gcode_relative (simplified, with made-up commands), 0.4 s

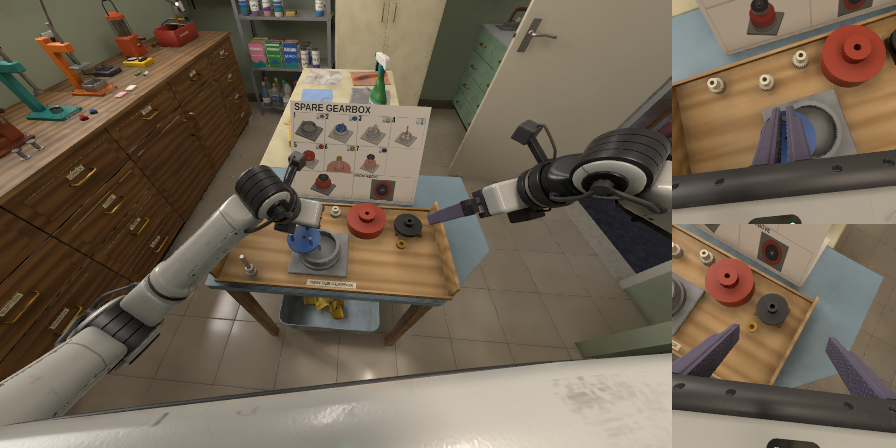R 450 -317 188, 49 10 -87, 20 -98 0, 128. L 510 36 116, 46 -16 -87, -33 -94 -1, 8. Base. Head -5 52. Camera 145 -7 573, 61 -6 -79, -9 -100 0

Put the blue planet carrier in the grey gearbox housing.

T2 G91 G1 X-4.8 Y-29.5 Z-8.4 A0.0 B-0.3 C7.9 S0.0
